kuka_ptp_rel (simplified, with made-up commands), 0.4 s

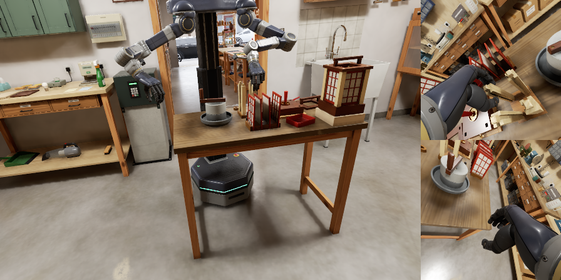R joints 89 68 -81 64 103 -80 -81, 406 -508 1004, 0 0 -100, 64 77 0, 43, tips 15 18 124, 21 76 125, 4 77 125, -12 77 122, -27 79 109. L joints 42 59 -111 115 17 -73 73, 411 56 973, 2 -1 -100, -97 25 -2, 28, tips 15 -24 124, 24 -67 126, 7 -66 126, -10 -40 66, -21 -39 60. Torso joints 710. Base. Camera 1555 -679 1303, -84 32 -43, 39 92 -8

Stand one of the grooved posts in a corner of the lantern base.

R: PTP_REL {A1 0.03, A2 0.00, A3 -0.01, A4 0.06, A5 -0.01, A6 0.01, A7 0.03}
R: GRIP(43.1)
L: PTP_REL {A1 0.17, A2 -0.08, A3 -0.19, A4 -0.11, A5 -0.15, A6 0.23, A7 -0.02}
L: GRIP(13.5)
L: SET_thumb({thumb_x 0.5, thumb_y -5.9, thumb_z 0.1})
L: SET_index({index_x 0.1, index_y 8.0, index_z 0.1})
L: SET_middle({middle_x 0.0, middle_y 7.7, middle_z 0.1})
